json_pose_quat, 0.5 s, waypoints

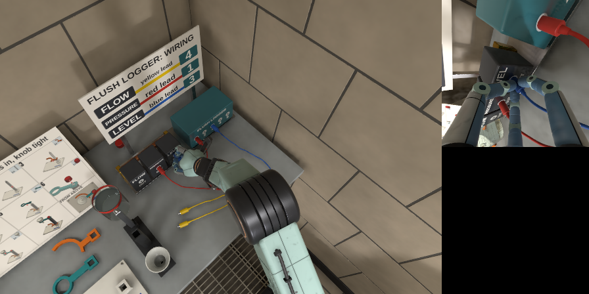R 637 -160 64, 79 4 -62, -62 15 -77, 7, tips 0 -7 142, 13 6 145, -12 6 145. Base. Camera 200 61 995, 34 -33 -88, -72 -70 -1
{"arm": {"position": [0.637, -0.160, 0.064], "rotation": [0.342, -0.593, 0.676, -0.272], "gripper": 0.007, "thumb": [0.000, -0.007, 0.142], "index": [0.013, 0.006, 0.145], "middle": [-0.012, 0.006, 0.145]}, "base": [0.000, 0.000, 0.000]}

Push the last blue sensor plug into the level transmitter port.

{"arm": {"position": [0.616, -0.158, 0.078], "rotation": [0.342, -0.595, 0.674, -0.273], "gripper": 0.017, "thumb": [0.000, -0.012, 0.143], "index": [0.016, 0.008, 0.146], "middle": [-0.015, 0.008, 0.145]}}
